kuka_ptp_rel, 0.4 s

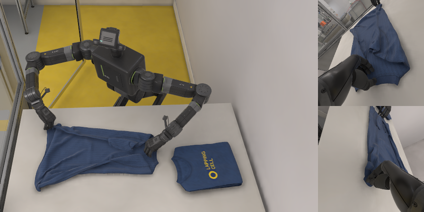R joints 88 45 -76 95 101 -68 -52, 524 -139 816, 15 -6 -99, -8 99 -7, 0, tips 13 51 123, 21 47 125, 2 47 125, -13 47 122, -28 48 109. L joints 107 117 -100 120 110 -59 -44, 307 444 815, 1 0 -100, -76 65 -1, 20, tips 15 -30 124, 21 -64 125, 4 -65 125, -12 -65 122, -28 -67 109. Torso joints 171. Base. Camera 1249 968 2465, -57 -31 -76, -55 83 8

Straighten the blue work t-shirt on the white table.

R: GRIP(0.4)
L: PTP_REL {A1 -0.09, A2 0.88, A3 0.17, A4 -0.55, A5 0.39, A6 -0.30, A7 -0.75}
L: GRIP(20.5)
L: SET_thumb({thumb_x 0.0, thumb_y 1.2, thumb_z -0.7})
L: SET_middle({middle_x 1.0, middle_y 0.9, middle_z 0.0})
